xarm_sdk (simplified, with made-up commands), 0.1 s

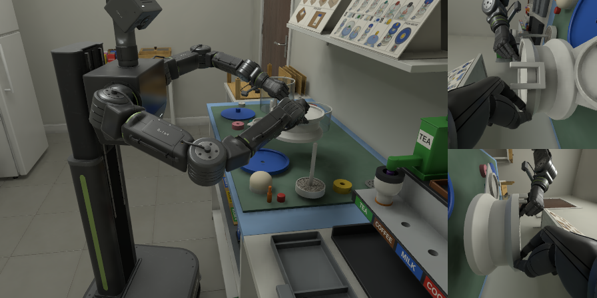R 626 62 190, 64 47 -62, -30 88 35, 0, tips 13 35 104, 14 47 105, 6 38 53, -8 35 47, -18 35 43. L 571 240 192, 72 15 -67, -40 89 -22, 0, tips 13 -33 104, 14 -44 106, 5 -38 52, -9 -35 47, -18 -35 43. Base. Camera 486 -1039 603, -11 89 -43, 99 12 -1
right.set_servo_cartesian([625.6, 62.1, 190.2, 150.1, 44.7, 177.0])
right.set_gripper_position(0)
right.move_thumb(12.8, 35.1, 103.7)
right.move_index(13.7, 46.5, 105.4)
right.move_middle(5.6, 38.2, 52.7)
right.move_ring(-8.1, 35.3, 47.5)
right.move_little(-18.3, 34.9, 43.1)
left.set_servo_cartesian([571.3, 240.3, 191.5, -161.7, 44.7, -142.8])
left.set_gripper_position(0)
left.move_thumb(12.6, -32.9, 104.3)
left.move_index(13.8, -43.9, 105.7)
left.move_middle(5.5, -38.0, 52.4)
left.move_ring(-8.8, -35.1, 47.1)
left.move_little(-18.4, -35.2, 43.0)
base.move(0.0, 0.0, 0.0)

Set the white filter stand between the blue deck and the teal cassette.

right.set_servo_cartesian([624.5, 61.2, 192.6, 150.0, 44.8, 176.9])
right.set_gripper_position(5)
right.move_thumb(16.8, 61.1, 89.7)
right.move_index(19.7, 17.5, 87.4)
right.move_middle(5.6, 38.2, 52.5)
right.move_ring(-9.1, 36.3, 46.5)
right.move_little(-18.1, 34.9, 43.2)
left.set_servo_cartesian([569.8, 239.7, 194.2, -161.6, 44.8, -142.8])
left.move_thumb(17.2, -63.6, 87.5)
left.move_index(21.0, -12.8, 86.7)
left.move_middle(5.5, -38.0, 52.3)
left.move_ring(-8.9, -35.2, 46.8)
left.move_little(-18.1, -35.3, 43.1)
base.move(5.3, -20.8, 6.7)
